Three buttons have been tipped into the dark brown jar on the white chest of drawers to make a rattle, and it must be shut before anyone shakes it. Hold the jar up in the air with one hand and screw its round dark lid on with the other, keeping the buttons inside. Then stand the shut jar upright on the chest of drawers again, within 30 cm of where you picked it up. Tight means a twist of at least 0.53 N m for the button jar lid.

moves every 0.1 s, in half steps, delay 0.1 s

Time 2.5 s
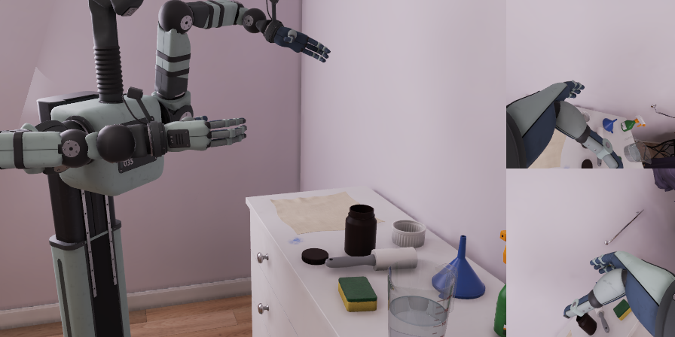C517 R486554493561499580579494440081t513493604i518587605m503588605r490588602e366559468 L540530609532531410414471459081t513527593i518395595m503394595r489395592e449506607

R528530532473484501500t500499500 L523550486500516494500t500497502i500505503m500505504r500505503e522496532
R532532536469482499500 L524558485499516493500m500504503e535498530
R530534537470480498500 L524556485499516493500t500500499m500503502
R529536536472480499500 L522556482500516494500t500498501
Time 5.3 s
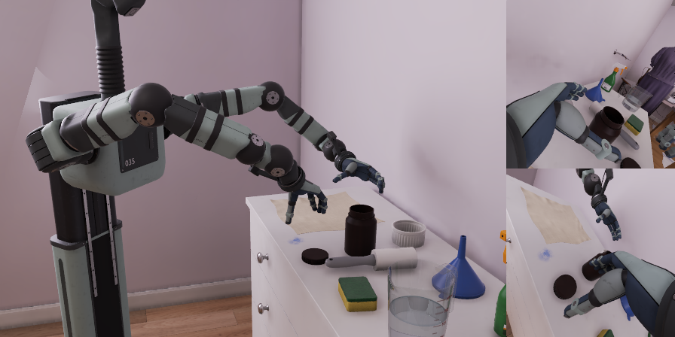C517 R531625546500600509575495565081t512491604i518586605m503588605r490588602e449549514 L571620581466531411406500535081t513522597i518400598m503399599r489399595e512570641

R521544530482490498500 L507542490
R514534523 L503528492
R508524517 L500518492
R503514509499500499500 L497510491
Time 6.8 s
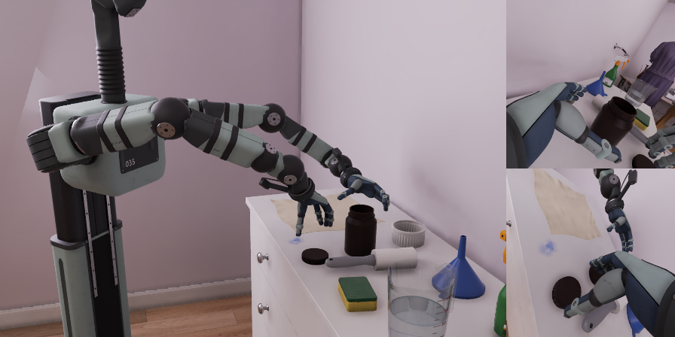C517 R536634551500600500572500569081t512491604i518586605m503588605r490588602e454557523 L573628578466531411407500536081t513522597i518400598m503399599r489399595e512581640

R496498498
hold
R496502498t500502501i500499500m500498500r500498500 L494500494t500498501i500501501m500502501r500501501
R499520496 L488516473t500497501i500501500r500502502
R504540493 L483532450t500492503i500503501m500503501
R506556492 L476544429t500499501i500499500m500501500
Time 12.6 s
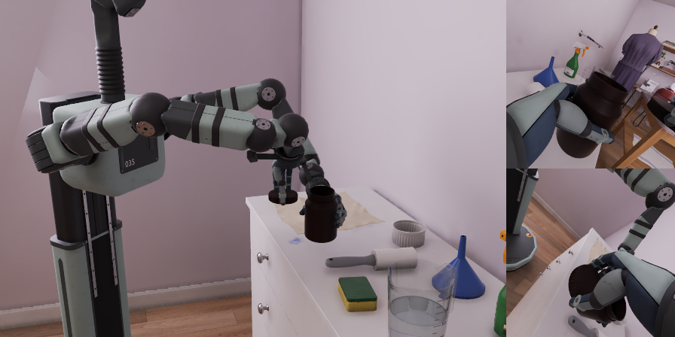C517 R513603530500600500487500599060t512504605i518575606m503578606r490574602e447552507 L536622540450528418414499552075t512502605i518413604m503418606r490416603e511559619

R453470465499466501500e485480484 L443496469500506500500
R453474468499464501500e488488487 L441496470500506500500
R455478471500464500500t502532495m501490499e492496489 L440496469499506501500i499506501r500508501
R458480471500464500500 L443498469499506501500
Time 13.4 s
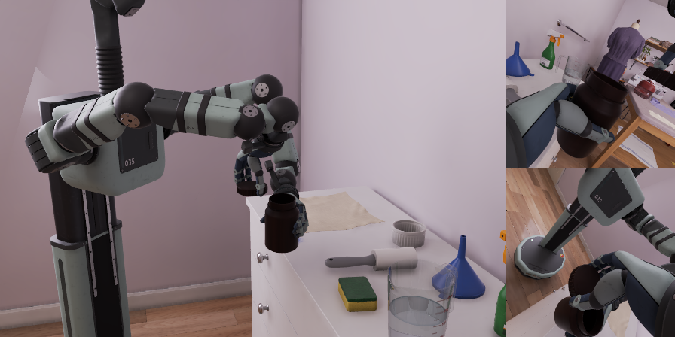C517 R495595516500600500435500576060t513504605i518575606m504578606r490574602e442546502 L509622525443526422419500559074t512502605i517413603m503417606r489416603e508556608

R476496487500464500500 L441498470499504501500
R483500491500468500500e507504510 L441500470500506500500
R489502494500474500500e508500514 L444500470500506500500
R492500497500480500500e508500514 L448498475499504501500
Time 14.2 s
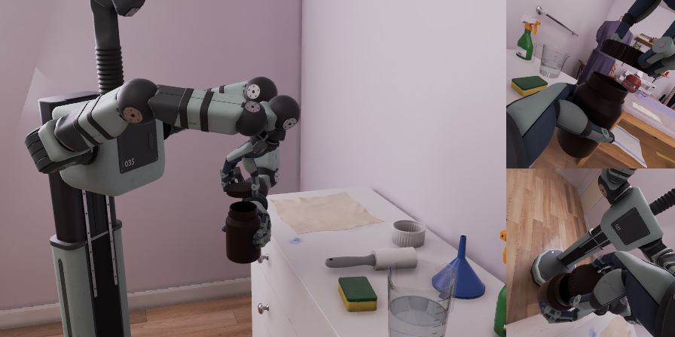C517 R492595514500600500416500555060t513504605i518575606m504578606r490574602e443545505 L490622515438525425423500564074t512502605i517413603m503417606r489416603e504556598

hold
L497498500
R497498503
hold
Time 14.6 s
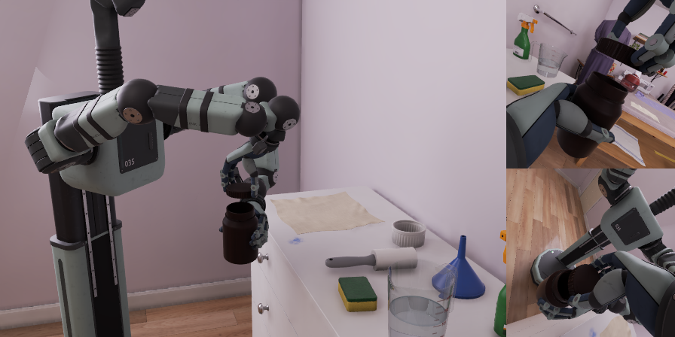C517 R492595514500600500417500555060t515504605i517575606m503578605r489573602e443545505 L490622515438525425423500564075t512502605i517411603m503417606r489416603e504556598

hold
Rt499532495i500481499
Lt499474501i500505501
hold
hold
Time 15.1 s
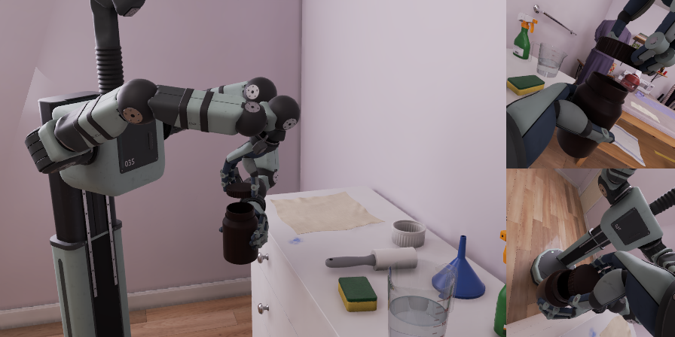C517 R492595514500600500417500555060t514504605i518575606m503578605r489573602e443545505 L490622515438525425423500564075t512502605i517412603m503417606r489416603e504556598

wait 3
R497500503 L500498503
hold
hold
R494500500 L497498500499500499500
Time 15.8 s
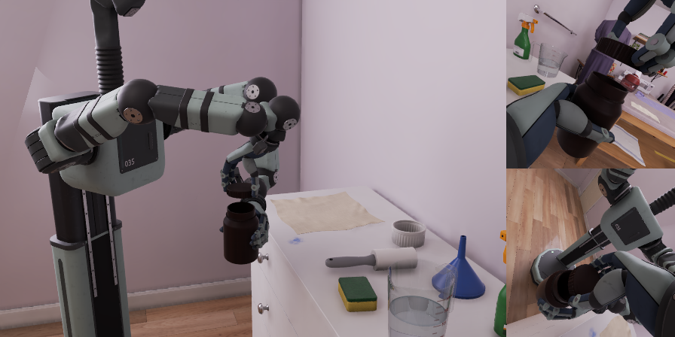C517 R493595514500600500417500555060t514504605i518575606m503578605r489573602e443545505 L491622515438525425423500564075t512502605i517412603m503417606r489416603e504556598

R492510494 L497498497492500500500t498474501
R489522488e500498500 L497500494486500500500
R492528491 L499502496487500498500
R496526498t499531495 L499500499493498498500
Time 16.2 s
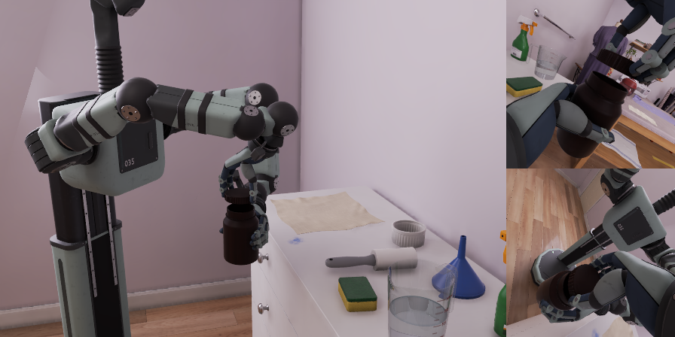C517 R491599512500600500417500555060t514504605i518575606m503578605r489573602e442544505 L491622514438519424423505564075t512502605i517412603m503417606r489416603e505562598

R494524500 L497498500497498500500
R493516498
R496508498 Lt498474501m501517500r501510502
R501502501
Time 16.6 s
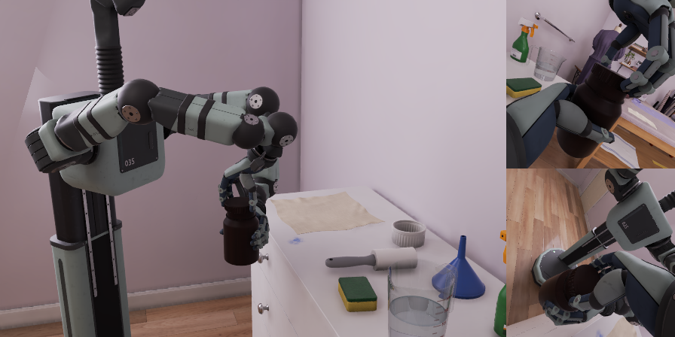C517 R491603512500600500417500555060t512503605i518575606m503577605r490574602e443545505 L490622514439518423422506563075t512501605i516412603m503417606r489416603e505563598

R503502506
R501502507
R496500507 L499498501i501505502m502518499r501509501
R490500507
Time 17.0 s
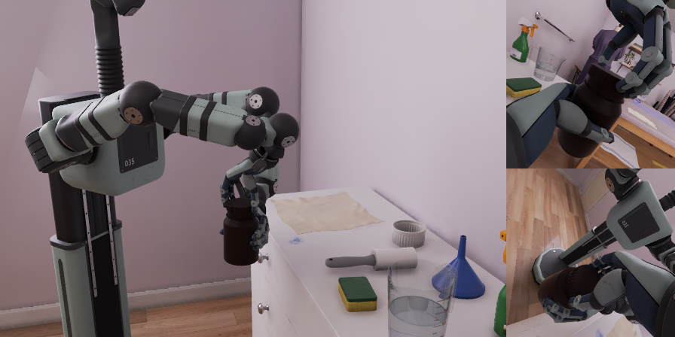C517 R492604513500600500417500555060t512503605i518575606m504577605r490573602e443545506 L491622514439518423423506563075t511502605i517412603m503417607r489416603e505563598

R489500503
R492498500
R494500497
R499502496
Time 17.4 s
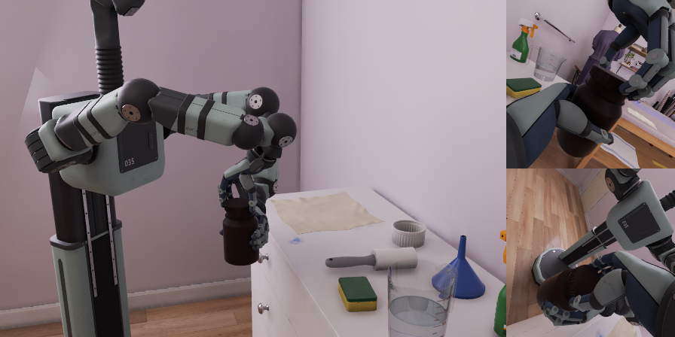C517 R491604513500600500417500555060t512503605i518575606m504577605r490573602e443545505 L491622514439518423422506563075t510502605i518412603m504417607r490416603e505563598

R500506500 Lt501474501i499505501m501517499r500509502
R500508503
hold
hold
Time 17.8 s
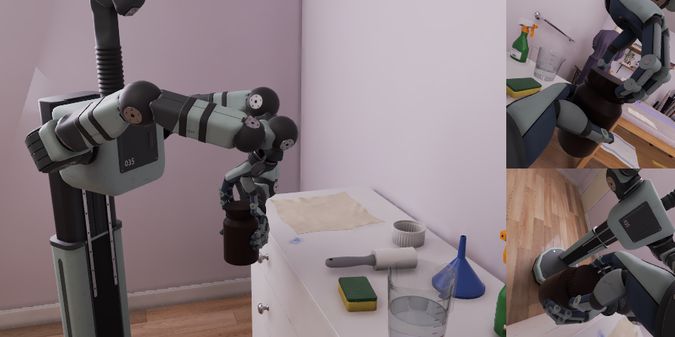C517 R492605513500600500417500555060t512503605i518575606m504577605r490573602e444546506 L491622514439518423422506563074t512502605i517412603m503417607r489416604e505563598

Rt502532495
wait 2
L499496501
L499494501
R496500501500512500500 L499494501499498499500
R496500501500528500500 L499496499499494499500t501475501r500508501
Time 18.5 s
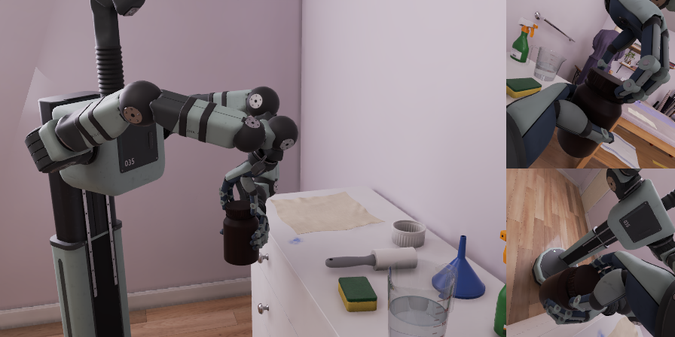C517 R492605513500600500420500560060t512503604i518575606m504577605r490573602e443545505 L491622514440519422422506562074t511501605i517412603m503417607r489416604e505562598

R496502501500546500500 L497496497500490500500
R494502500501564499500 L497496497500486500500
R494500500501582499500 L497496497500482500500
R496500501500596500500 L499496496500480500500
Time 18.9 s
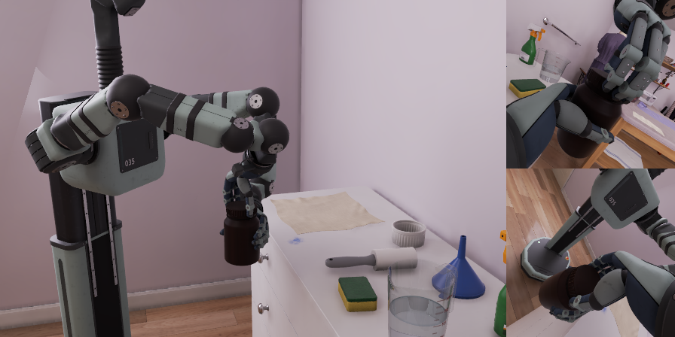C517 R491605513500600500454500589060t512503604i518574606m504577605r490573602e436540499 L491622513447518417416506554074t511502605i516412603m503417607r489416604e505563597

R496500501500600500500 L496496496500480500500
R496500501500600500500t503533496i498483499 L496496496500478500500
R497500500501600499500 L494496494500478500500
R497502500501600499500e435464484 L493498496500478500500
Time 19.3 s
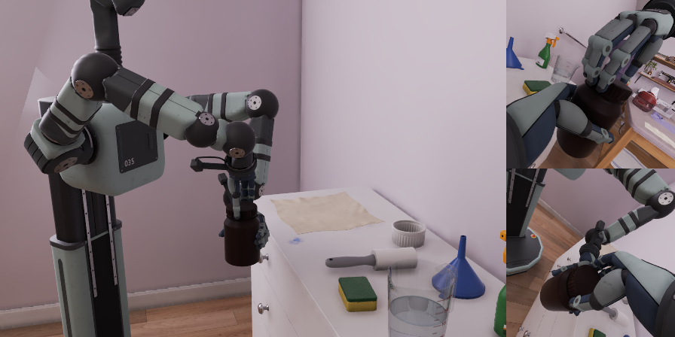C517 R491605513500600500528500596060t512503604i517574606m503577605r490573602e422528495 L491622511461518410409506540074t511502605i517412603m503417607r489416604e505565595

R499502501500600500500 L493498496500478500500
R499500501499600499500 L492496497500480500500
R499500501499600499500 L490496498500480500500
R498500504499600499500 L490496498499478499500
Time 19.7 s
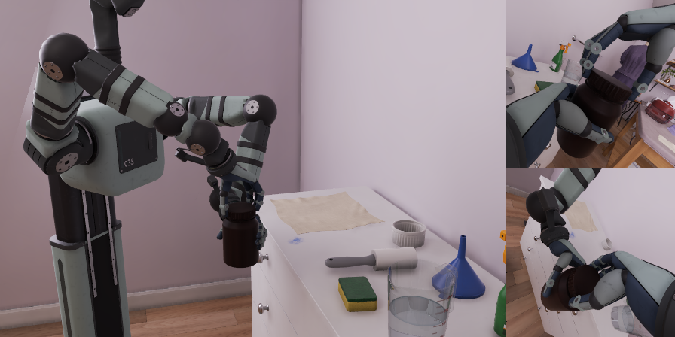C517 R491605512499600500591501541060t513503605i517574606m503577605r490573602e410520497 L490621509478518404403506523074t511501605i516412603m503417607r489416604e503568592

R500500503499600499500 L490496501499478499500
R500500503499600499500 L490498501500478500500e470508451
R500502503499600499500 L489500503501478501500e439472425
R500500503499600499500 L490498504501478499500e428460425
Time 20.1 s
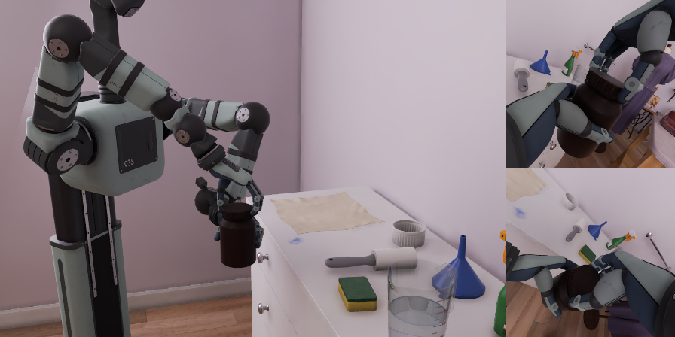C517 R491605512499600500594500466060t513503605i517575606m503577605r490573602e412512513 L489621509494519402400505507074t512501605i516412603m503417607r489416604e495568580

R498498504499600499500 L490496504500478497500e443474449
R500500506499598499500 L491498508499478499500e471488472
R504500507500590500500e558524561 L494498508500480500500e490498493
R504500507501578499500e557532531 L496498507500484500500e500506500
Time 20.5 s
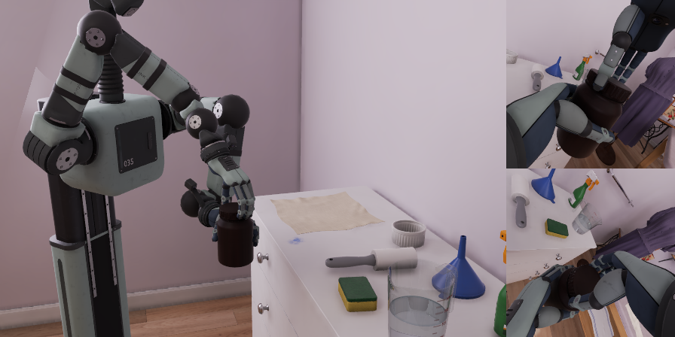C517 R491605512500600500550500413060t511503605i517574606m503577605r490574602e423514531 L488621510509518402400506492074t513501606i517412603m503417607r489416604e486564572

R503502506501566499500e549534519 L497498506500486500500e503506500
R498500504500556500500t508533496r500494500e546534511 L496498504501488499500
R497500503500544500500t512532496 L496498504500490497500e506506503
R497500503500534500500t516532496r499493500 L497498503499490499500
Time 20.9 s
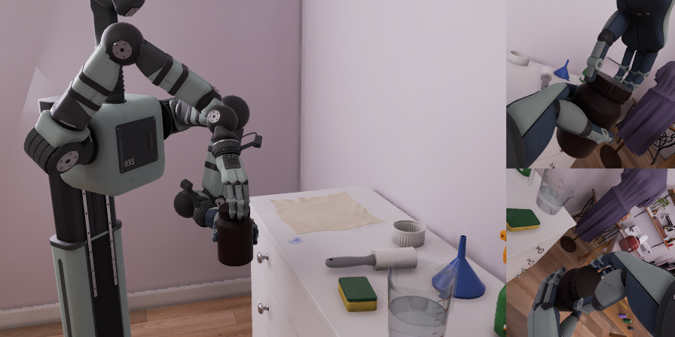C517 R491605512500600500518500402059t503504604i518573606m505578605r490576602e431519533 L488621510514518403401506486074t512501605i517412603m503418607r489416604e485564572

R497500506500522500500t518532496 L497498503500492500500
Rt520532496
Rt521533495
Rt522533495m498490500
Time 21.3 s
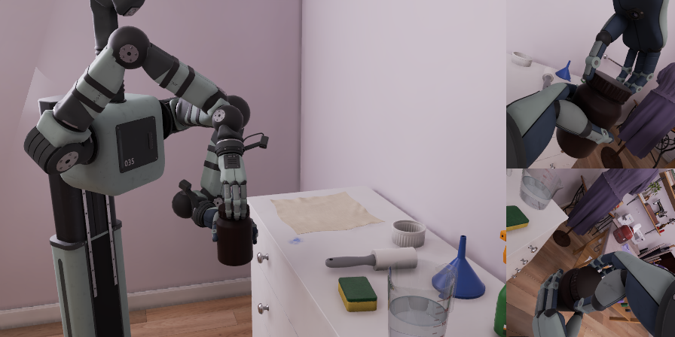C517 R491605513500600500511500401059t504504604i519573606m505578605r489576602e433520535 L488621511515518403401506485074t511501605i517412603m503418607r489416604e486564572

Rt523533495
hold
Rt512525498i497488499m499492500r500495500
Rt503508500i499496500m499497500r500498500
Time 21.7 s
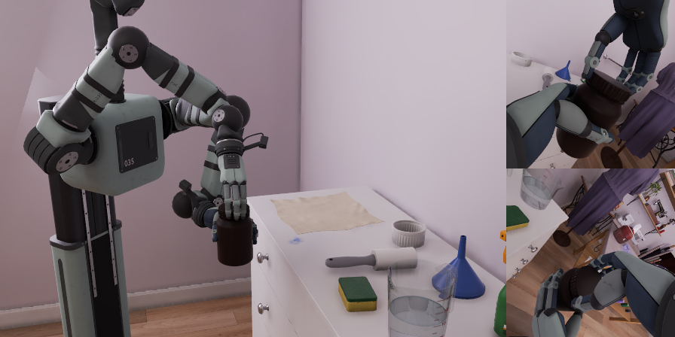C517 R491605513500600500511500401059t508504604i519574606m505578606r489576602e433520535 L488621510515518403401506485074t511501605i517412603m503418607r489416604e486564572

Rt497500500i500501500m500501500r500501500
Rt498499500
Rt499499500i500501500m500501500
Rt500499500i500501500m500501500r500501500
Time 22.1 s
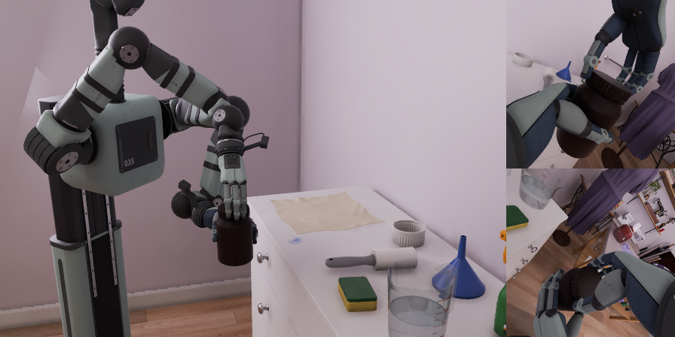C517 R491605513500600500509500400063t504502604i519575606m505580606r489578602e433521535 L488621510517518403402506484074t512501605i517412603m503418607r489416604e486565572

Rt501497500i500503500m500503500r500503500
Rt503492500i499505500m500507500r500508500
Rt505493501i498507500m499506500r501506500
Rt506495500i498507499m498503499
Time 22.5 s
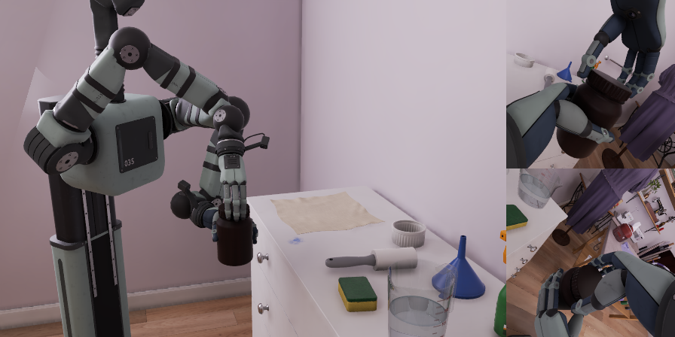C517 R491606513500600500509500400075t507495604i519581606m505586606r489584602e433521535 L488621510518518403402506483074t512501605i517412603m503418607r489416604e486565572

R497496500500498500500t505499500i499503499m498499499
R499486499500488500500i500501500m499498500
R499476499500476500500t502500500m500498500 L501498501
R496470498500470500500 L520498503500502500500e531508523
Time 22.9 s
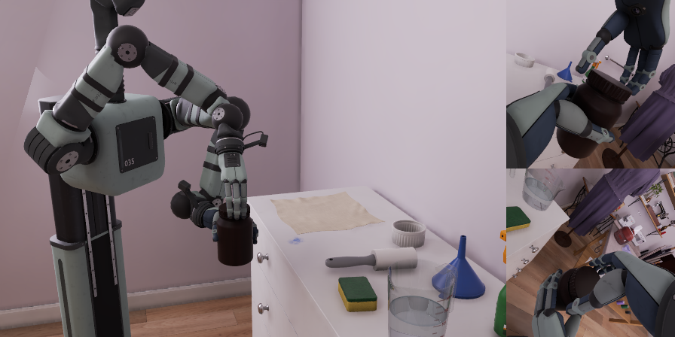C517 R491603513500600500518500402078t512495604i518585605m503585605r490585602e430518534 L489621510518519403402506483074t512501605i517412603m503418607r489416604e486565572

R494468497500466500500 L542500507500504500500e551512542
R494470497500464500500 L568502516500506500500e562512562
R496472496500466500500 L584500524500508500500e572518584
R494474494497466497500 L588500534500510500500t499475501i501505502m500517499r501508501e576524602
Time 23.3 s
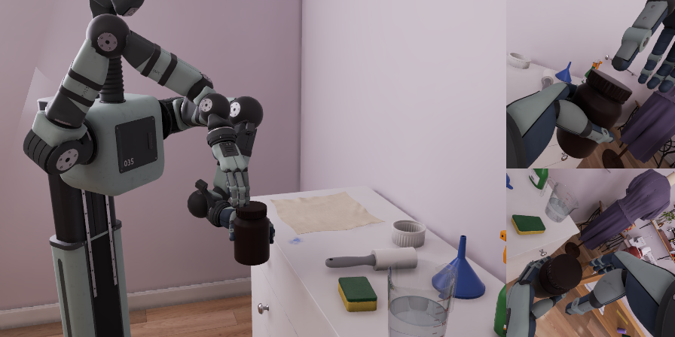C517 R491597511500600500543500410077t512495604i518584606m504584605r490585602e422513529 L502622513514519403401506487074t513501605i517412603m503418607r489416604e498567585

R490476493496466493500 L585498543500510500500e572522619
R487478490495468491500 L577496551501510501500
R486480488493468490500 L571498560503510500500
R486482488493468490500 L565500565500512500500e523492594
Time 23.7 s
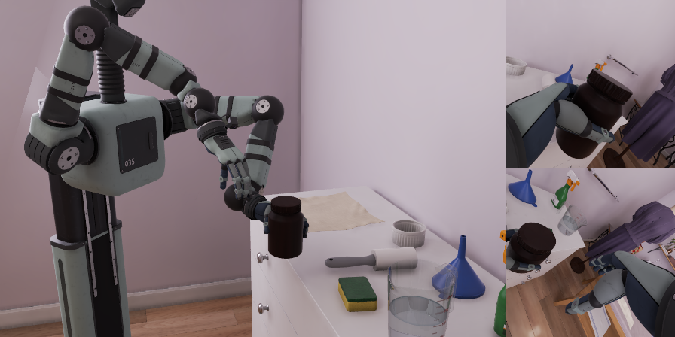C517 R489592509507600496565493424077t512495604i518584606m504584605r490585602e412509523 L521622523506520402400505495075t512502605i517412603m502418607r489416604e510569609

R483482483492470489500 L562506568500512500500e515492582
R477480470489478483500e452498449 L558512572500512500500e510494574
R467478457488490476500e451508434 L548520573501514501500
R464484451489496474500e455516430 L538536569501514501500
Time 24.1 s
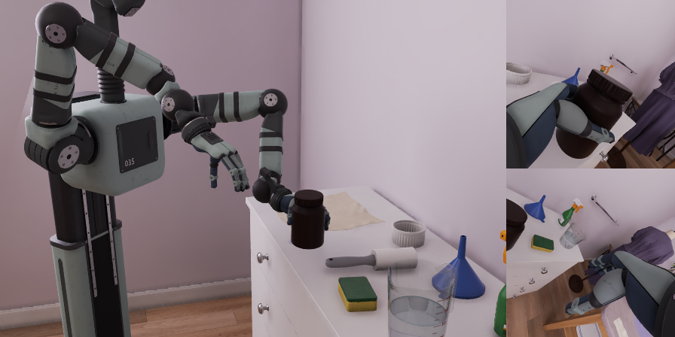C517 R485588503521597490574478436077t512495604i518584606m504584605r490585602e400509512 L533625539496520402400504505075t512502605i517412603m502418607r489416604e513568626

R467492454491498479500e463522436 L530548563501514499500
R473498463493500484500e476524443 L519554546
R481500474495502489500e484524452 L509550527500502500500
R488500487e495516472 L503540511
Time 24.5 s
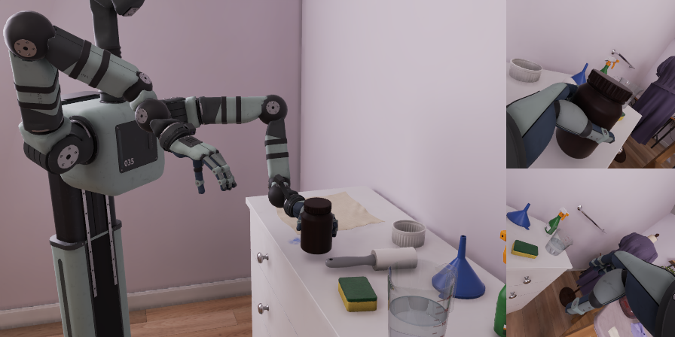C517 R480587494534593485570464438077t512495604i518584606m504584605r490585602e393513499 L538638550490521403401504511075t512502605i517412603m502418607r489416604e513576631

R494500497499500499500e500506492 L498530504
Re504500499 L497518503
L499510501
Lt498475501i500505501m502517499
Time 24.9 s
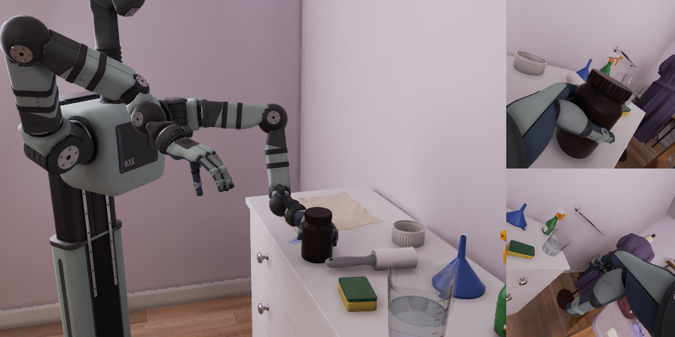C517 R479587494534593484570464439077t512495604i518584606m504584605r490585602e393514498 L538641550490520403401504511075t513502605i518412603m503418607r489416604e513580630

hold
hold
hold
R497498500 L497504500
Lt498487502i500502501m500508500r500504501
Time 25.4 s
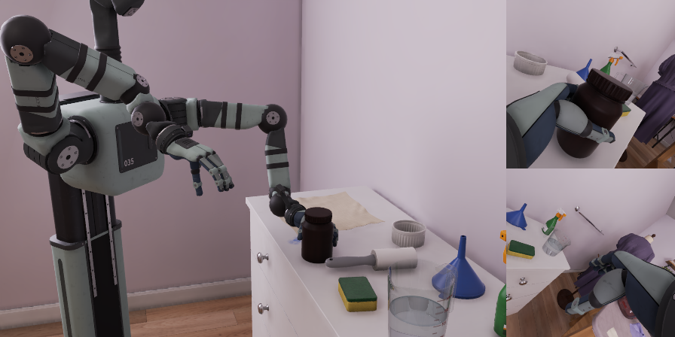C517 R479587494534593484570464439077t512495604i518584606m504584605r490585602e393514498 L538641550490520403401504511074t513502605i518413603m504418607r490416604e513581630

Lt499500500i499500500m499500500r499500500
Lt500500501i500499500m500499500r500499500
Lt500499500
Li500499500m500499500r500499500
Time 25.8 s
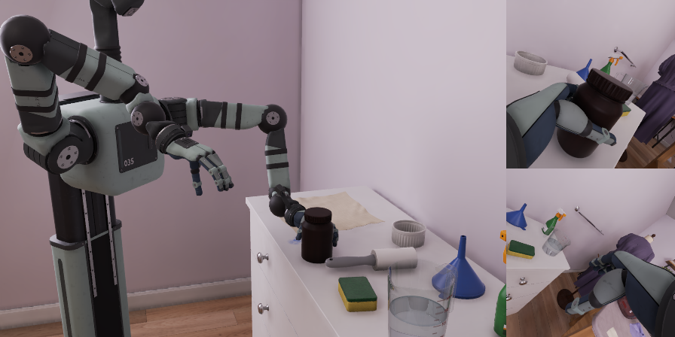C517 R479587494534593484570464439077t512495604i518584606m504584605r490585602e393514498 L538642550490520403401504511079t514505605i518411603m504416607r490415603e513581630

Lt499499500i500499500r500499500
Lt499503499i500496499m500495498r500495498
Lt499509496i500492497m500490496r500492496
Lt498515493i500490495m500486493r500488494
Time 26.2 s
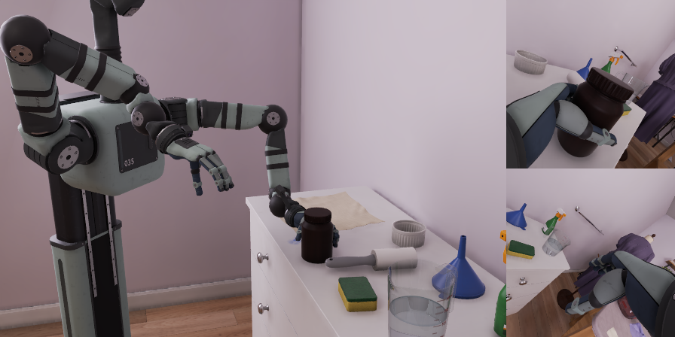C517 R479587494534593484570464439077t512495604i518584606m504584605r490585602e393514498 L538642550490521403401504511081t513510603i518405601m503409604r490409601e513581630

Lt498514493i500490494m500487493r500487492
L497498500i500496497r500490494
Lt501504498
L498496507i500502501m500499500r500499500
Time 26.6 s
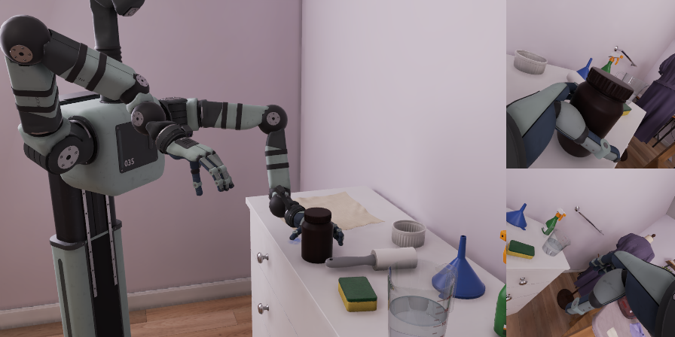C517 R479587494534593484570464439077t512495604i518584606m504584605r490585602e393514498 L538642550490521403401504511081t512521597i518399597m503399598r489397594e513581630

L500494517t501500500i500501500r500501501
L502490531i500501500m500501500r500502501
L505484548
L506474561
